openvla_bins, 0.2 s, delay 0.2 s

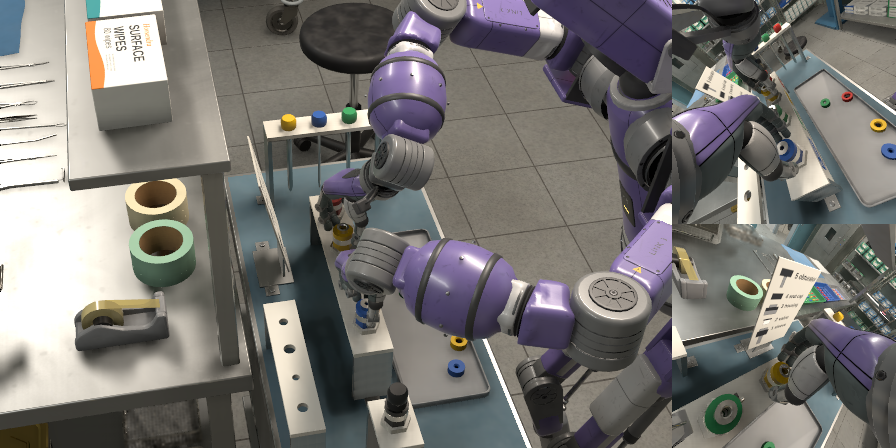R 12 10 1639, -1 73 68, -69 -50 53, 40, tips 15 19 124, 24 74 125, 6 74 125, -11 42 60. L 46 122 1518, 0 74 67, 23 65 -72, 39, tips 15 -20 124, 24 -73 126, 6 -74 126, -10 -41 62. Base. Camera 1268, 1 -74 -68

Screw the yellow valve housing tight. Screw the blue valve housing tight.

128 129 128 129 84 88 106 128 128 128 128 128 128 128 128 128 128 128 128 128 128 128 129 85 88 105 128 128 128 128 128 128 128 128 128 128 128 128 128 128 128
